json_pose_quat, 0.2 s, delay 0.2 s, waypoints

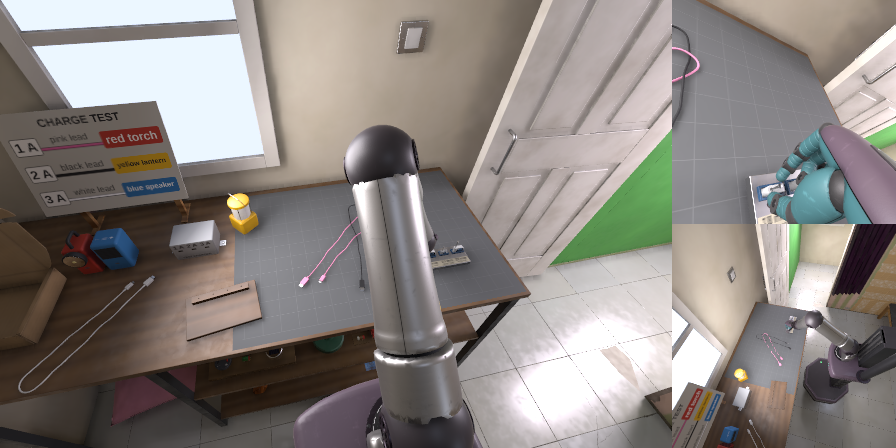R 510 -247 55, 3 -5 -100, 76 -65 5, 5, tips 15 33 124, 16 61 125, 7 44 74, -10 40 65, -22 40 59. Base. Camera 19 132 808, 65 -18 -74, -26 -97 0
{"arm": {"position": [0.510, -0.247, 0.055], "rotation": [0.029, 0.908, 0.417, 0.002], "gripper": 0.005, "thumb": [0.015, 0.033, 0.124], "index": [0.016, 0.061, 0.125], "middle": [0.007, 0.044, 0.074], "ring": [-0.010, 0.040, 0.065], "little": [-0.022, 0.040, 0.059]}, "base": [0.000, 0.000, 0.000]}

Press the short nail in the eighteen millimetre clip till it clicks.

{"arm": {"position": [0.510, -0.247, 0.080], "rotation": [0.026, 0.908, 0.418, 0.002], "gripper": 0.004, "index": [0.016, 0.061, 0.126], "middle": [0.007, 0.044, 0.073], "little": [-0.021, 0.040, 0.058]}}
